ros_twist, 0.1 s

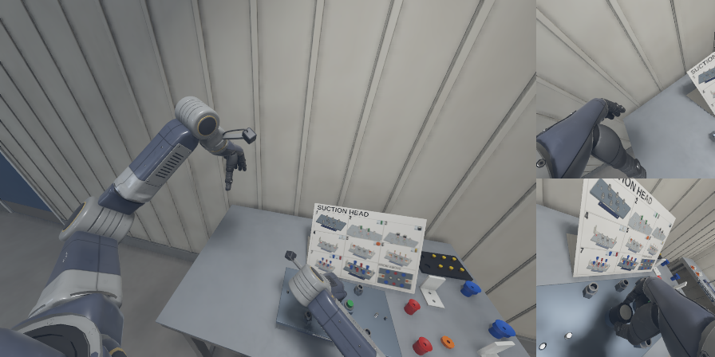R 452 -81 119, 1 0 -100, 70 -71 0, 19, tips 15 23 124, 15 69 125, 7 45 62, -10 42 56, -22 42 51. L 563 242 467, 0 0 -100, -100 0 0, 96, tips 15 12 123, 21 -106 124, 4 -106 125, -13 -107 122, -28 -104 102. Base. Camera 121 23 767, 82 21 -54, 25 -97 0

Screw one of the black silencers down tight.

right_twist: {linear: {x: 0.003, y: -0.001, z: -0.005}, angular: {x: 0.00, y: 0.00, z: 0.46}}
right_gripper: {position: 0.005}
right_thumb: {thumb_x: -0.009, thumb_y: -0.081, thumb_z: 0.020}
right_index: {index_x: -0.010, index_y: 0.080, index_z: 0.020}
right_middle: {middle_x: 0.000, middle_y: 0.000, middle_z: 0.000}
right_ring: {ring_x: 0.000, ring_y: 0.000, ring_z: 0.000}
right_little: {little_x: 0.000, little_y: 0.000, little_z: 0.000}
left_twist: {linear: {x: 0.000, y: 0.000, z: 0.000}, angular: {x: 0.00, y: 0.00, z: 0.00}}
left_gripper: {position: 0.096}
left_thumb: {thumb_x: 0.000, thumb_y: 0.000, thumb_z: 0.000}
left_index: {index_x: 0.000, index_y: 0.000, index_z: 0.000}
left_middle: {middle_x: 0.000, middle_y: 0.000, middle_z: 0.000}
left_ring: {ring_x: 0.000, ring_y: 0.000, ring_z: 0.000}
left_little: {little_x: 0.000, little_y: 0.000, little_z: 0.000}
cmd_vel: {linear: {x: 0.000, y: 0.000}, angular: {z: 0.00}}
